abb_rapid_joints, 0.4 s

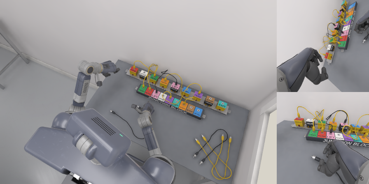R joints 14 12 -57 97 -10 -62 71, 466 52 32, 12 49 -87, 97 -23 0, 10, tips 17 29 106, 17 65 108, 6 43 75, -10 40 66, -22 39 60. L joints 48 45 -32 104 48 -95 -35, 521 291 228, 23 14 -96, -77 64 -9, 10, tips 17 -29 106, 17 -65 108, 6 -43 74, -10 -40 66, -22 -39 60. Torso joints 640. Base. Camera -14 -200 1236, 42 24 -87, 45 -89 -3
T_ROB_R: MoveAbsJ [14.4,11.7,-57.1,97.4,-9.7,-61.6,71.0], vmax, fine, tool0;
T_ROB_R: g_MoveTo 10.1;
T_ROB_R: Set_thumb [17.4,29.2,106.3];
T_ROB_R: Set_index [17.4,65.2,107.8];
T_ROB_R: Set_middle [6.3,43.4,74.6];
T_ROB_R: Set_ring [-10.0,40.4,66.1];
T_ROB_R: Set_little [-21.6,38.9,59.8];
T_ROB_L: MoveAbsJ [47.7,44.7,-31.7,103.6,47.6,-95.4,-34.8], vmax, fine, tool0;
T_ROB_L: g_MoveTo 10.1;
T_ROB_L: Set_thumb [17.3,-29.0,106.0];
T_ROB_L: Set_index [17.5,-65.0,107.5];
T_ROB_L: Set_middle [6.3,-43.2,74.0];
T_ROB_L: Set_ring [-10.2,-40.1,66.1];
T_ROB_L: Set_little [-21.7,-38.6,59.7];
Set_torso [640.5];
Set_base [0.0,0.0,0.0];

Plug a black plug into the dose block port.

T_ROB_R: MoveAbsJ [7.1,14.0,-57.2,89.3,-17.0,-59.7,85.2], vmax, fine, tool0;
T_ROB_R: g_MoveTo 9.8;
T_ROB_R: Set_thumb [17.3,29.1,106.8];
T_ROB_R: Set_index [17.2,65.3,107.9];
T_ROB_R: Set_middle [6.3,43.4,74.7];
T_ROB_R: Set_ring [-10.0,40.6,65.9];
T_ROB_R: Set_little [-21.4,38.9,59.8];
T_ROB_L: MoveAbsJ [47.7,44.7,-31.7,103.7,47.6,-95.4,-34.8], vmax, fine, tool0;
T_ROB_L: Set_thumb [16.7,-28.6,106.1];
T_ROB_L: Set_index [17.7,-65.1,107.0];
T_ROB_L: Set_middle [6.0,-43.2,74.6];
T_ROB_L: Set_ring [-10.2,-40.1,66.0];
T_ROB_L: Set_little [-21.1,-39.4,59.0];
Set_base [-0.2,0.0,0.0];
